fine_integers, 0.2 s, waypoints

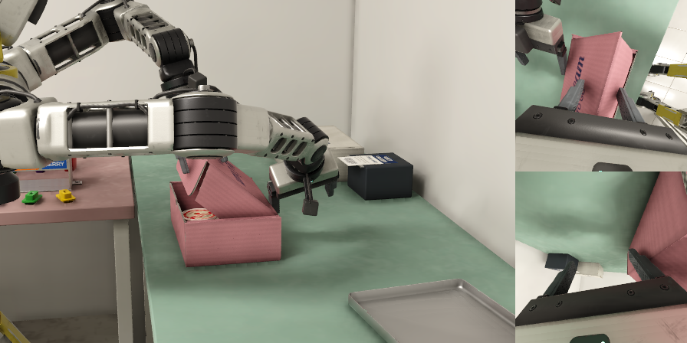R 576 -58 83, 27 68 -68, -96 12 -26, 95. L 396 -33 161, 21 -28 -94, -97 8 -24, 60. Base. Camera 31 -1383 519, 31 91 -26, 95 -33 0
57587,-5760,8278,-16594,16799,4127,9504,39588,-3289,16093,20418,-22784,5467,5988,0,0,0

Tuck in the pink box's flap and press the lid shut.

57043,-5596,8176,-16644,16799,4204,9565,39294,-2887,14757,20113,-23601,6794,5707,-11,4,1
